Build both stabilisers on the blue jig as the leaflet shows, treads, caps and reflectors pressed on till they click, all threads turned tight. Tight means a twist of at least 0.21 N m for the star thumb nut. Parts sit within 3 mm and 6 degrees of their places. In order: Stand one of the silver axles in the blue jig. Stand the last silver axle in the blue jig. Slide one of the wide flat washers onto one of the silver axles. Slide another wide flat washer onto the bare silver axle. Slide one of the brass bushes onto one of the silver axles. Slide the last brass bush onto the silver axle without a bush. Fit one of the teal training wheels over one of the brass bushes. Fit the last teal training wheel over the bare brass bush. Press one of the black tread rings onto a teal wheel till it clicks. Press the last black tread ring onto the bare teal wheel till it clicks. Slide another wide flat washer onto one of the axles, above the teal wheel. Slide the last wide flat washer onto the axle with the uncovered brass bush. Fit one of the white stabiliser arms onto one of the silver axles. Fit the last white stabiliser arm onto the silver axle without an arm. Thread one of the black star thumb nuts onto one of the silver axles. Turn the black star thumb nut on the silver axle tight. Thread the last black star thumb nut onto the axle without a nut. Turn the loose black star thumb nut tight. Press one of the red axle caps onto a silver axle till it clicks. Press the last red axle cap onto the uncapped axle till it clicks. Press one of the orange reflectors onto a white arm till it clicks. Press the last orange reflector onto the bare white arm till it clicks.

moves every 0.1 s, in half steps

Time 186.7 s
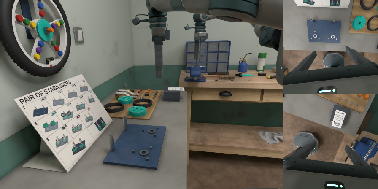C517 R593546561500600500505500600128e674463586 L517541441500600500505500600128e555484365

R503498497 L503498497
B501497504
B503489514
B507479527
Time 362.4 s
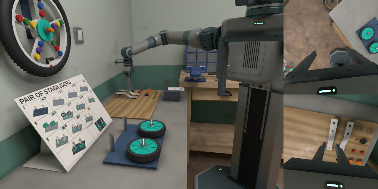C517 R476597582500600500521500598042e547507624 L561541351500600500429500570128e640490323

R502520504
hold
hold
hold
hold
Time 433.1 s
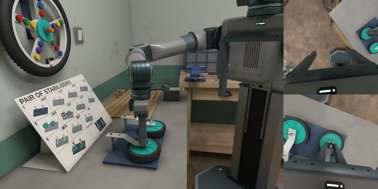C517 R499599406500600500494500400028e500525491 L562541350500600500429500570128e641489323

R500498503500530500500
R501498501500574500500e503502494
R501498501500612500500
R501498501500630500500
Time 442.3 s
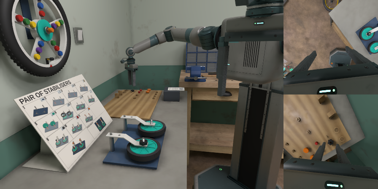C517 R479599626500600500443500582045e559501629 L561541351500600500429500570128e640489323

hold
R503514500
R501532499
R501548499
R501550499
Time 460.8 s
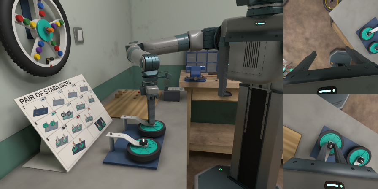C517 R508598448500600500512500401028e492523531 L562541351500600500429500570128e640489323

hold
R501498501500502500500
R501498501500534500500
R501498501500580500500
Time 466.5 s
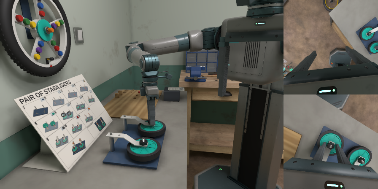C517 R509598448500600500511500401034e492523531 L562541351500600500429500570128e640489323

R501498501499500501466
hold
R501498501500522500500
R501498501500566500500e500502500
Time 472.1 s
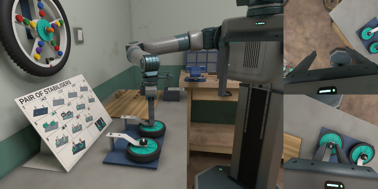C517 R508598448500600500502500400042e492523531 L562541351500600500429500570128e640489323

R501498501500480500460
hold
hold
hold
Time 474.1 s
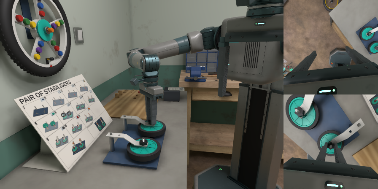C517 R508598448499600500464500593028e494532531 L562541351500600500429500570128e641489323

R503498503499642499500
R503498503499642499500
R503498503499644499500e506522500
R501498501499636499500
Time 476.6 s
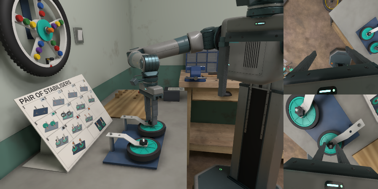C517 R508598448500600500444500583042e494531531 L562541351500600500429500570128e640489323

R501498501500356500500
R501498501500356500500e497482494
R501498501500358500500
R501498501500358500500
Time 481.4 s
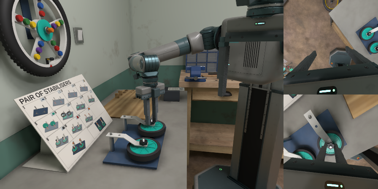C517 R508598448500600500580500560043e495538531 L562541351500600500429500570128e641489323

hold
R501500501
R501500501500478500500
R501498501500434500500
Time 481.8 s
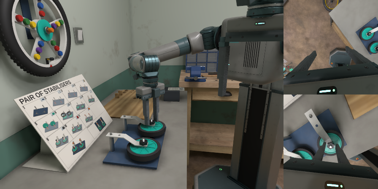C517 R508599448500600500576500565042e495538531 L562541351500600500429500570128e641489323

R501498501500394500500
R501498501500368500500e494478500
R501498501499360499500
R500498503499358499500
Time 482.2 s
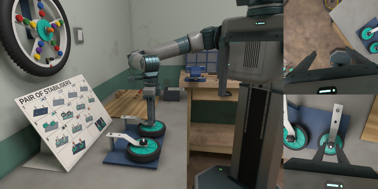C517 R509599447500600500521500598042e494535531 L562541351500600500429500570128e641489323

R500498503500358500500
R501498501500358500500e494478497
R501498501500358500500
R501498501500356500500
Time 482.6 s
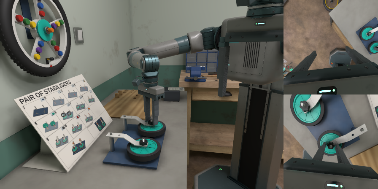C517 R508598448500600500432500574042e494531531 L562541351500600500429500570128e640489323

R501498501500356500500
R500498503500358500500e497482497
R500498503500358500500
R501498501500358500500
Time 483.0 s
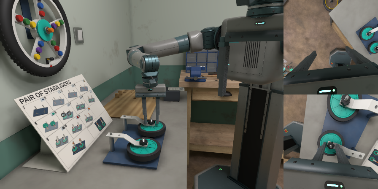C517 R508599448500600500400500498042e493528531 L562541351500600500429500570128e640489323

R501498501500356500500
R501498501500356500500e497480494
R501498501500358500500
R501498501500358500500
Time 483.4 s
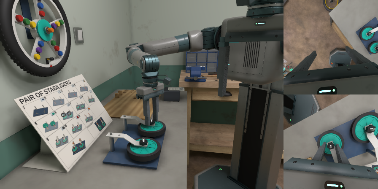C517 R508599448500600500428500431042e493525531 L562541351500600500429500570128e640489323

R500498503500358500500
R500498503499372499500
R501498501499398499500
R501498501500432500500
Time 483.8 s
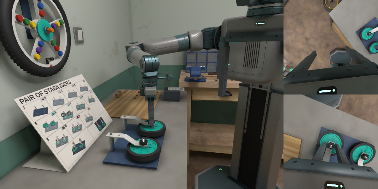C517 R508598448500600500501500400042e492524531 L562541351500600500429500570128e640489323

R501498501499464501500
hold
hold
hold
hold
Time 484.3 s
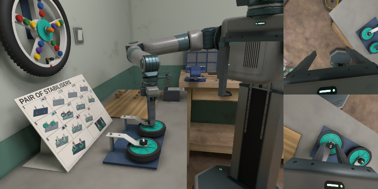C517 R508598448500600500512500401042e492523531 L562541351500600500429500570128e641489323

R501500501500500500460
R501500501500500500460
R501500501500500500471
hold
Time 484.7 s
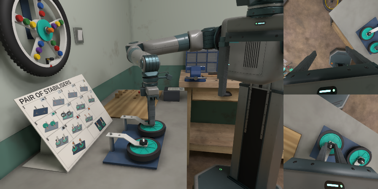C517 R508598448500600500512500401029e492523531 L562541351500600500429500570128e640489323

R501500501500526500500e500496494
R501500501500572500500
R501500501500614500500
R500500503500636500500
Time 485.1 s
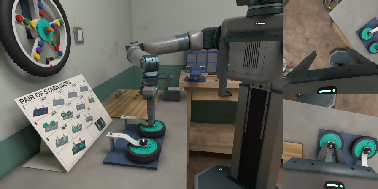C517 R508598448500600500469500405029e492523531 L562541351500600500429500570128e640489323

R500500503500642500500
R503500503500644500500e501514501
R503500503500644500500
R503500503500644500500
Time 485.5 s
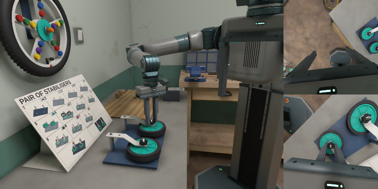C517 R508598448499600500408499461029e493526531 L562541351500600500429500570128e640489323

R501500501499644499500
R501500501500646497500
R503500503499646499500e503518500
R503500503499646499500
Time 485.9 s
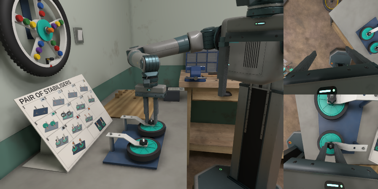C517 R508598448499600500411499545029e493529531 L562541351500600500429500570128e641489323

R503500503500644500500
R501500501499644499500
R501500501499644499500
R501500501499646499500e506522497
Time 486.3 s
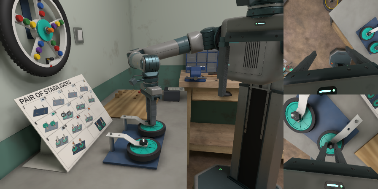C517 R508599448500600500475500597029e494533531 L562541351500600500429500570128e640489323

R501500501499630499500
R501500501499602499500
R501500501500576500500
R501500501500562500500
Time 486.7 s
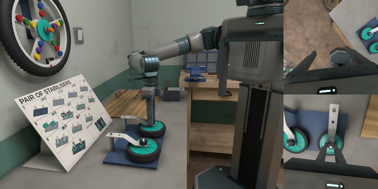C517 R508599448500600500534500594029e495536531 L562541351500600500429500570128e640489323

R501500501500552500500
R501500501500542500500
R501500501499530501500e500500500
hold
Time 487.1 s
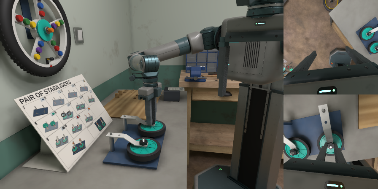C517 R508599448500600501554500584029e495537531 L562541351500600500429500570128e640489323

hold
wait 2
R501498501500500500500
R501498501500498500513
hold
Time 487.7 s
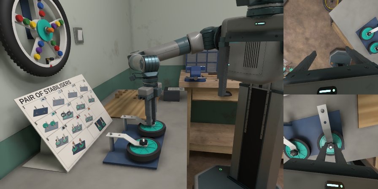C517 R508599448500600501556500583029e495536531 L562541351500600500429500570128e640489323

R501496501
R501496501499498501500
R501492501
R501474501
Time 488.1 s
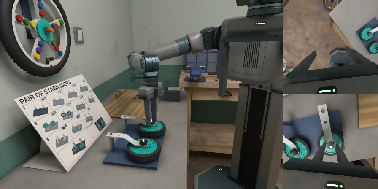C517 R509598448500600500554500584042e495536531 L562541351500600500429500570128e641489323

R500452508
R496436543500498500500
R493436588500494500490
R488452627500492500500
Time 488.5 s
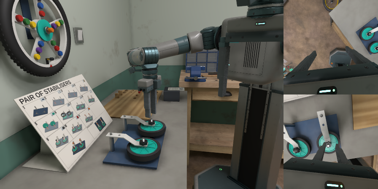C517 R508591451499600500554500584041e494531537 L562541350500600500429500570128e640489323

R486474649500492500500
R487490661501492499500
R487500663501490499500
R485502662501490499500e556470664
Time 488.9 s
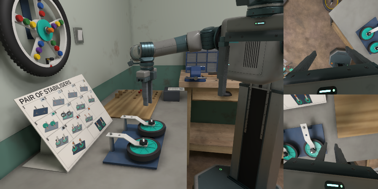C517 R505586479499600500549501587032e499528564 L562541351500600500429500570128e641489323

R488502662501490499500
R488500662501492499500
R488500662501492499500
R487500661501490499500
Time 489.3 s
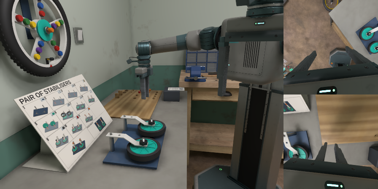C517 R503587507500600499544501590032e512522592 L562541351500600500429500570128e640489323

R487502661500490500500
R487502661501490501500
R487502661501492501500
R487500661503492500500
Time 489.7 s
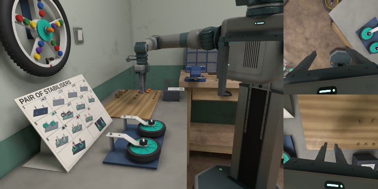C517 R500587531500600499539501592032e532514614 L561541351500600500429500570128e640490323

R487500661503492500500
R485500662500490500500
R488500662500490500500e603456553
R485500662501490501500
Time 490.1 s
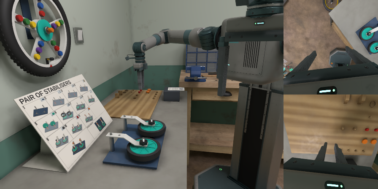C517 R498588563501600499533500594032e552504626 L561541351500600500429500570128e640489323

R487500661501490501500
R487502661501490501500
R488502659501492501500
R488510654501492501500
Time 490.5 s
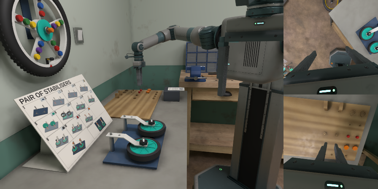C517 R495589590500600499528501596032e566499631 L561541351500600500429500570128e640489323

R489522646501492501500e533492508
R492538617501492501500e513504504
R495548580e501512501
R499544543e493508499
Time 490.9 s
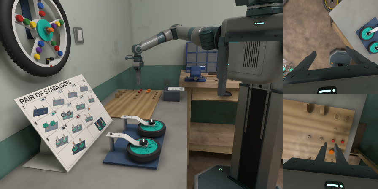C517 R493593610500600499524501597032e570498632 L561541351500600500429500570128e640489323

R501534517
R502518504
hold
hold
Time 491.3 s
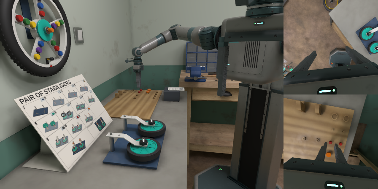C517 R493599613500600500524500597032e569499632 L561541351500600500429500570128e640489323

hold
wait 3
R503496497
hold
hold
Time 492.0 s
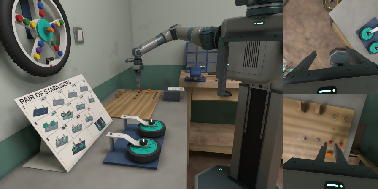C517 R493599613500600500523500597032e569499632 L561541351500600500429500570128e640489323

hold
R504514498
R504532498
R504546498
R501550499
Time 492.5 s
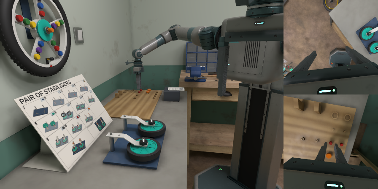C517 R493603613500600500524500597032e568499632 L561541351500600500429500570128e640489323

R501544499
R503534500
R503520500
hold
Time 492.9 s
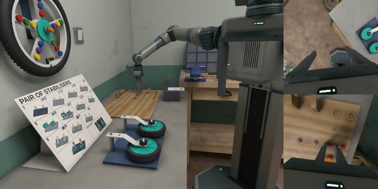C517 R493611613500600500524500597032e565501631 L561541351500600500429500570128e640489323

hold
hold
R503496500500500500468
hold
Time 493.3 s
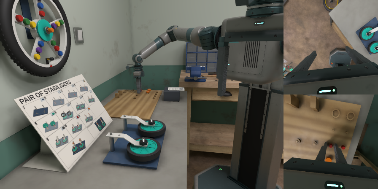C517 R493611613500600500524500597017e565501631 L561541351500600500429500570128e640489323

hold
hold
R501498499
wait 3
R503474500
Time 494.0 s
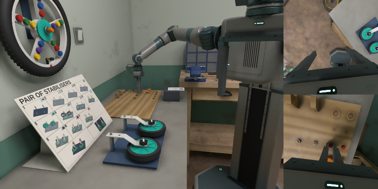C517 R493611613500600500524500597016e565501631 L561541351500600500429500570128e640489323

R503444497
R502404489e530488508
R504380471e533486508
R505386435e516492503
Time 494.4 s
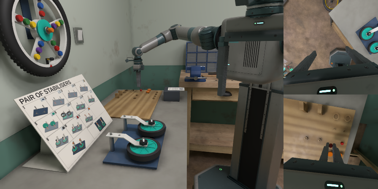C517 R493598611500600500524500597016e570498632 L561541351500600500429500570128e640489323

R506410392e491500498
R507444361
R506470344
R506486338
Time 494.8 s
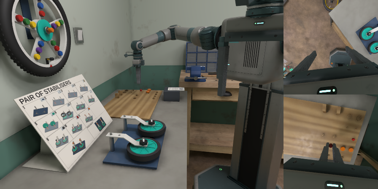C517 R493586587500600500524500597016e566499631 L561541351500600500429500570128e640489323

R507492337
R507494337
R509494335
R507494337
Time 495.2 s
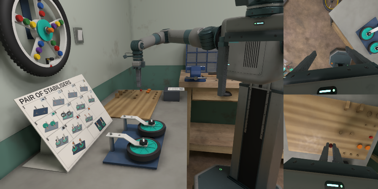C517 R494585559500600500524500597016e550505625 L561541351500600500429500570128e640489323

R507494337
R507494337
R507494337e378554403
R507494337
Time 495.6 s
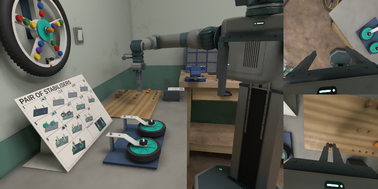C517 R495585531500600500524500597016e530514612 L561541351500600499429500570128e640489323

R507494337
R507494337
R509494338
R509494338e407532346
